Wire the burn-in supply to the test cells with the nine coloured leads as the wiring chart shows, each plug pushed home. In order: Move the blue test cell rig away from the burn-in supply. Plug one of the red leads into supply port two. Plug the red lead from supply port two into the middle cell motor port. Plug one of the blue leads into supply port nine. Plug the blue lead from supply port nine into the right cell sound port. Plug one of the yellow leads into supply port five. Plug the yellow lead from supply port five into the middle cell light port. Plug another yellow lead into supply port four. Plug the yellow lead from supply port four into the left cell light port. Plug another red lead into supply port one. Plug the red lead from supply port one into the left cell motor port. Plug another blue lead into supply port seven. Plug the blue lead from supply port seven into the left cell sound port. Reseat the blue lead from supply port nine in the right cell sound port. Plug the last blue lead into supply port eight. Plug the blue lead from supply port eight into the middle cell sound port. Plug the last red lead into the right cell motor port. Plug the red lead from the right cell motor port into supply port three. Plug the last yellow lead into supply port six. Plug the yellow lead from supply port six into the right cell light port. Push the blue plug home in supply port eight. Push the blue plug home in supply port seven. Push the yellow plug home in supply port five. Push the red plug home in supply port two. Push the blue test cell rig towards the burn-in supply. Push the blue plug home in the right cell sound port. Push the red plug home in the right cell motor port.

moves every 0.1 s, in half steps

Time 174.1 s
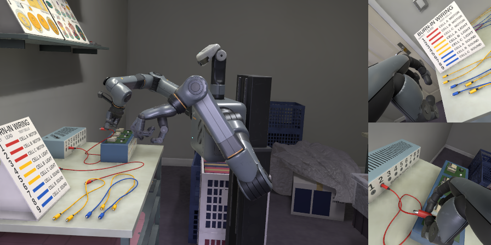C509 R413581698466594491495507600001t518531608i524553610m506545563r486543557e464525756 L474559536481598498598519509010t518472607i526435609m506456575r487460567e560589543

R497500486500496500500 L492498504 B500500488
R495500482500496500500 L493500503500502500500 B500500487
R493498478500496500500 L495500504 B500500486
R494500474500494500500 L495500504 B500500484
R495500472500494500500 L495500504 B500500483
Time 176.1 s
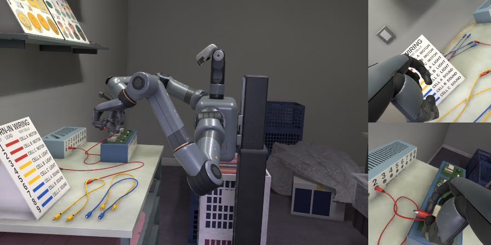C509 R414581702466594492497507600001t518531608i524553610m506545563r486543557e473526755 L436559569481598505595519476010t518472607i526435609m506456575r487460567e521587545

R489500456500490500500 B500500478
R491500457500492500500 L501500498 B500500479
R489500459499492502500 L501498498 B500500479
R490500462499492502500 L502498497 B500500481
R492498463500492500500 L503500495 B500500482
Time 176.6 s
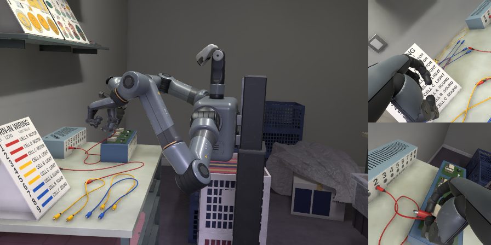C509 R413581701466594492497507600001t518531608i524553610m506545563r486543557e476526753 L429559577482598506593519468010t518472607i526435609m506456575r487460567e512587547

R492498463500492500500 L505500496500498500500 B500500483
R490500464500492500500 L505500496 B500500484
R491500470500492500500 L503500495 B500500486
R493500471500494500500 L503500495500498500500 B500500488
R494500474499494502500 L505500493 B500500489
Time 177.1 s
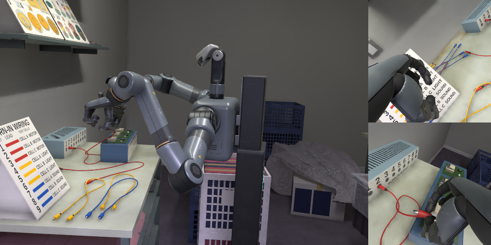C509 R413581699466594492496507600001t518531608i524553610m506545563r486543557e477526750 L426559583482598507592519465010t518472607i526435609m506456575r487460567e506588550

R494500477499494502500 L505500493 B500500491
R495498479500496500500 L505500493 B500500492
R496500481500496500500 L505500493500498500500 B500500494
R496500485500496500500 L505500493 B500500496
R498500489 L505498493500498500500
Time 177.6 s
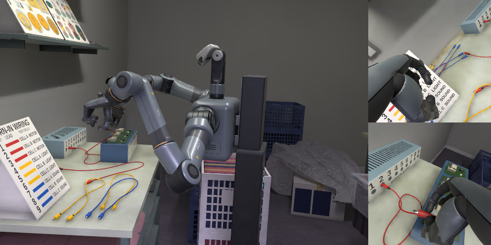C509 R412581697466594491494507600001t518531608i524553610m506545563r486543557e478526749 L425559584482598507591519464010t518472607i526435609m506456575r487460567e504589551

R498498492500498500500 L505498493500498500500
R497498493 L505500493
R499500494 L503500495
hold
hold
hold
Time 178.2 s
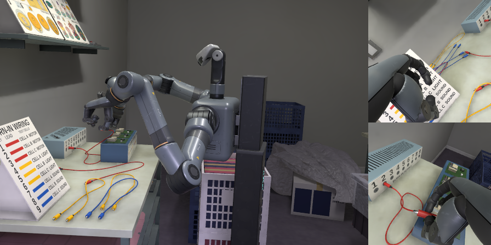C509 R412581696466594491493507600001t518531608i524553610m506545563r486543557e477526747 L426559582482598507591519464010t518472607i526435609m506456575r487460567e504589551

R524502483e502482489
R550504459498502499500e506462477
R576506443498504499500e509446462
R593510435498506499500t501508497i499492494m500500501e512442455
R602516439497506498500t501509496i499490493e508458457
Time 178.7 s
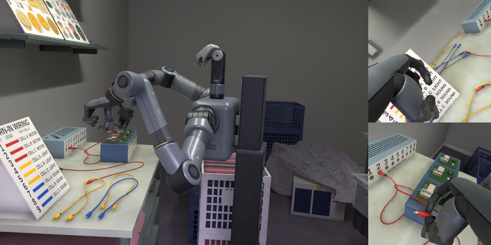C509 R427583685466594491496508600001t518531608i524553610m506545563r486543557e479516740 L426559582482598507591519465010t518472607i526435609m506456575r487460567e504589551

R607520447497506498500t502511495i499489492e507466461
R610524466495510497500t502512495i499488492e509470472
R612528492495512494500t502513494i499487491e509484494
R597532535495512494500t502514493i499487490
R576536574496510495500
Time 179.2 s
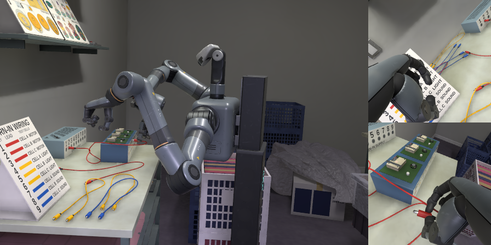C509 R456590680467594490505512599001t517531608i524553610m506545564r486543557e482510738 L426559582482598507591519465010t518472607i526435609m506456575r487460567e504589551

R547536602495510497500 L499498504
R522534617495510497500
R505532620498508496500
R495532618498506496500
R487534615499506497500 L501500498
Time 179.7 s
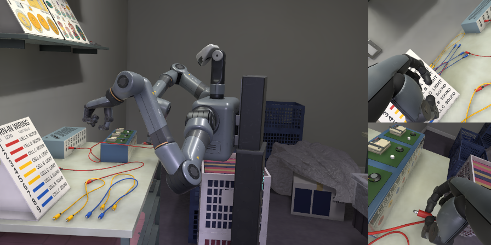C509 R462599710469594489513516598001t517531608i524553610m506545564r486543557e494514765 L426559583482598507591519464010t518472607i526435609m506456575r487460567e504589551

R483536610499506497500
R482536582
R484532555
R491520528
hold
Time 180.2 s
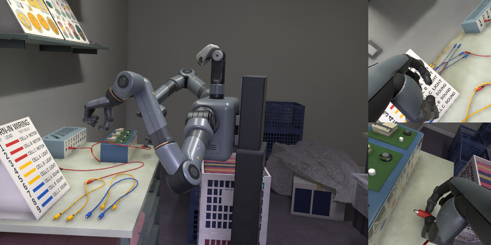C509 R458607729470595488516517597001t517531608i524553609m506545564r486543557e505520777 L426559582482598507591519464010t518472607i526435609m506456575r487460567e504589551

hold
hold
R502500501500502500500 L499500502
R489504505499500497500t504517491i499484488
R470510511501496491500t503517492i499485489
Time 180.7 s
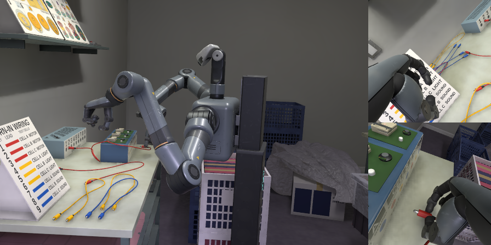C509 R457608729470595489517517597001t517531608i524553609m506545564r486543557e505520777 L426559582482598507591519464010t518472607i526435609m506456575r487460567e504589551

R460512512502494489500t503515493i499486490
R461508507502496494500t503517491i499484488 L500500500
R472504502t504519490i499483487
Rt504521488i499481485
Rt504522487i498480484
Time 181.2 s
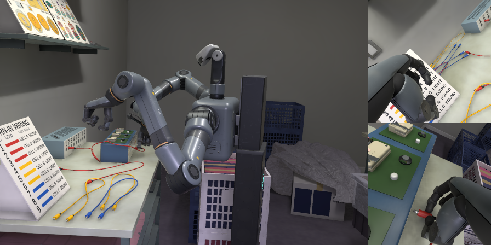C509 R449610731476596489515515598001t517531608i524553610m506545564r486543557e501522775 L426559582482598507591519464010t518472607i526435609m506456575r487460567e504589551

Rt504518490i499483487m500500499
Rt503514493i499487491m500501498r500501499
R497500501t503511495i499490493m500501499
R491500499501498503500
R488500499m500500501
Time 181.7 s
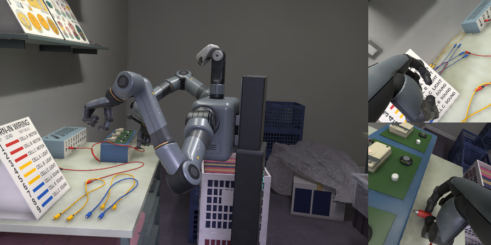C509 R449610731475596489514515598002t517531608i524553610m506546562r486544556e500522775 L426559582482598507591519464010t518472607i526435609m506456575r487460567e504589551

R486500500
R488500499
Rt503512494i499489492r500499501
R494498498499500502500t503514493i499487490
Rt504516492i499485489
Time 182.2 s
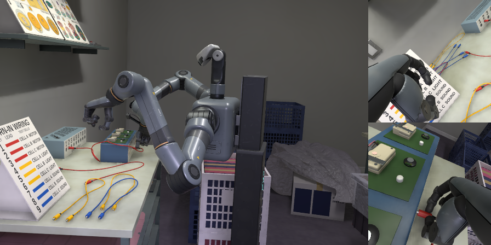C509 R447610731474596489514515598001t517531608i524553610m506546563r486543556e500522774 L426559583482598507591519464010t518472607i526435609m506456575r487460567e504589551

Rt504518490i499483487
Rt505520489i499482486
R492498497t505522488i499480484
R487498494501498498500
R481498492499498497500
R477498491
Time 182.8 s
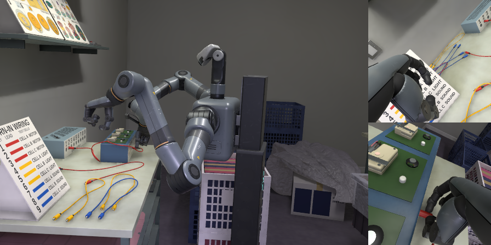C509 R446610731476596489514515598000t516532608i524553610m506546563r486543557e499522774 L426559583482598507591519464010t518472607i526435609m506456575r487460567e504589551

R477498491500500500500
hold
R489498495
R498498499
R502498501t504510495i499488492
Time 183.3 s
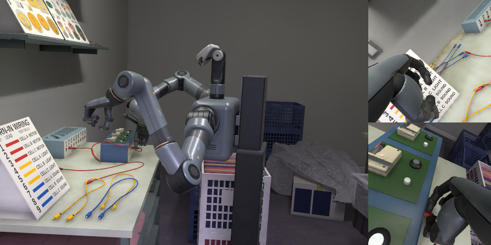C509 R445610731476596489514515598000t515533608i524554611m506546563r486543557e498523773 L426559582482598507591519465010t518472607i526435609m506456575r487460567e504589551

Rt500501500i500499500
R501498498t500499500i500501500
R501498498t500498500i500502500
R500500500t500497500i500503500 L499500502
Rt500497500i500503500
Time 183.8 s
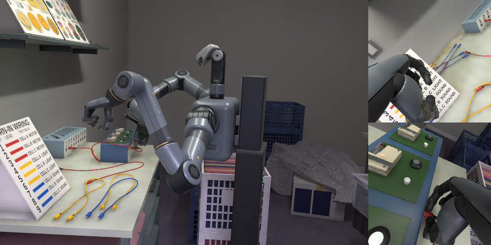C509 R445610731476596489514515598003t515531608i525556611m506546563r486543557e498522774 L426559582482598507592519465010t518472607i526435609m506456575r487460567e505589551

Rt501497500i501507499m500499504r500499504
Rt501499500i500505498m500500506r500499505
Rt501501500m500500506r500499505
Rt501502500i500500499m500500506r500499505
R502490501t501498500i500504500m500499505r500499505
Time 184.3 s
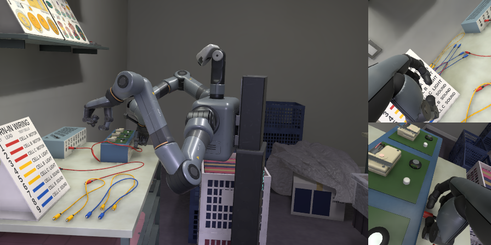C509 R445610731476596489514515598006t516531608i525561609m506545571r487541563e499522774 L426559583482598507591519465010t518472607i526435609m506456575r487460567e504589551

R504474501m500499504r500499504
R520466499m500499503
R546470500r500500501
R560476500 L503500499
R558480501
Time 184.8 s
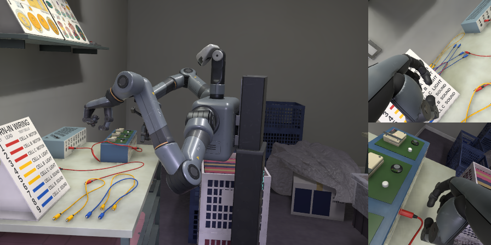C509 R455602731475596489514515598010t517528608i526565609m506544575r487540566e506519777 L426559583482598507591519464010t518472607i526435609m506456575r487460567e504589551

R542486499
R519494501
L498500499
hold
hold
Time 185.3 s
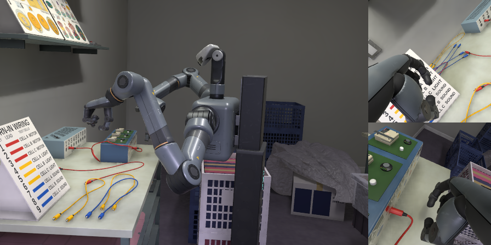C509 R459601731476596489514515598010t517528608i526565609m506544575r487540566e509518779 L426559582482598507591519464010t518472607i526435609m506456575r487460567e504589551

R497470491500498500500
R490440476500494500500e505472486
R475426449502488501500e483464469
R459426421502482504500e458466452
R450438400502478504500e442468436
